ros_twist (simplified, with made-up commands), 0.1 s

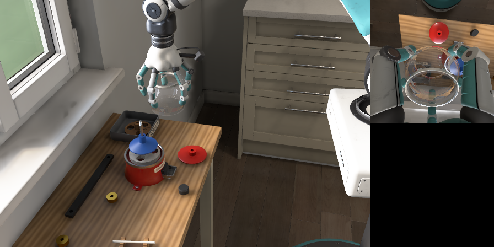R 604 -129 205, 0 0 -100, 83 56 0, 111, tips 0 -65 147, 60 -20 147, 37 50 147, -37 50 147, -61 -20 147. Base. Camera 384 862 801, 14 -81 -57, -99 -14 -4

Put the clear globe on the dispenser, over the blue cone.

twist: {linear: {x: 0.087, y: 0.180, z: 0.117}, angular: {x: 0.00, y: 0.00, z: 0.00}}
gripper: {position: 0.096}
thumb: {thumb_x: 0.000, thumb_y: 0.000, thumb_z: 0.000}
index: {index_x: 0.000, index_y: 0.000, index_z: 0.000}
middle: {middle_x: 0.000, middle_y: 0.000, middle_z: 0.000}
ring: {ring_x: 0.000, ring_y: 0.000, ring_z: 0.000}
little: {little_x: 0.000, little_y: 0.000, little_z: 0.000}
cmd_vel: {linear: {x: 0.000, y: 0.000}, angular: {z: 0.00}}
